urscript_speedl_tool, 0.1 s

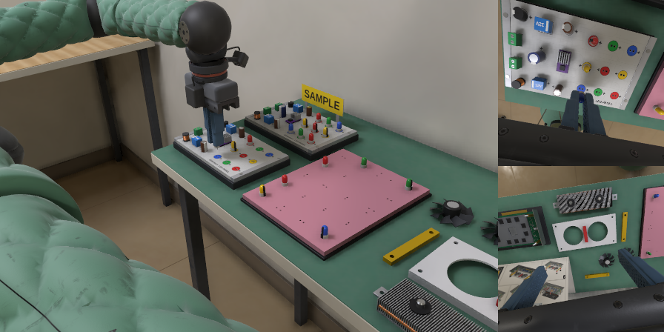R 310 212 420, 0 100 0, -68 0 74, 110. L -85 409 819, 0 100 0, 60 0 -80, 8. Base. Camera 459, -3 50 87, 100 5 0

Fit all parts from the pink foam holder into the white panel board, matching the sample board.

speedl(in_tool([0.000, 0.000, 0.000, 0.00, 0.00, 0.00]), a=5) # right
rq_move(0) # right
speedl(in_tool([-0.005, 0.002, 0.051, 0.00, 0.00, 0.00]), a=5) # left
rq_move(255) # left
set_base([0.000, 0.000, 0.00])
